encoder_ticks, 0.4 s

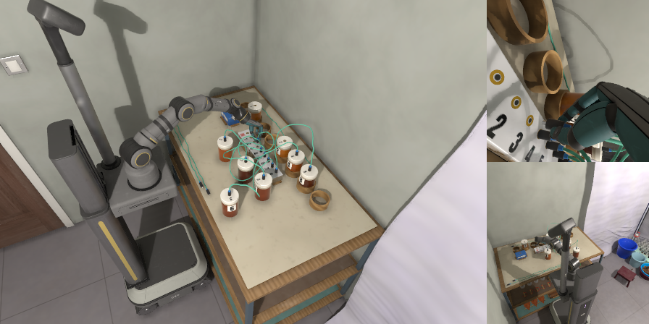R joints -19 62 -2 59 -59 52 52, 655 47 103, -9 -57 -82, 98 -18 1, 3, tips 16 27 105, 15 48 106, 5 38 52. Torso joints 566. Base. Camera 71 -984 1187, 30 62 -73, 90 -43 0
1835,2751,2026,2716,1378,2640,2636,3,16,27,105,15,48,106,5,38,52,566,0,0,2048

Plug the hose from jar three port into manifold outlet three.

1815,2754,2005,2746,1339,2612,2645,0,17,41,100,16,33,101,5,38,52,566,0,0,2048
